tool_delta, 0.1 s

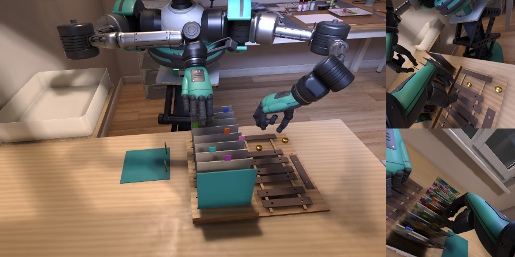R 18 384 503, 1 99 -12, 8 -12 -99, 11, tips 15 34 124, 24 60 125, 6 60 125, -10 40 66, -22 39 60. L 215 432 523, 3 100 -1, 85 -3 -52, 27, tips 15 -26 125, 24 -68 125, 6 -68 126, -10 -40 66, -21 -39 59. Base. Camera 570, -2 64 77, 100 3 0

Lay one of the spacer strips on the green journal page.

R500500500500500500499t500500500i501500500m500500500l500500500 L513491505501500520499t500500500i500500500m500500500r500500500l500500500 B500500500
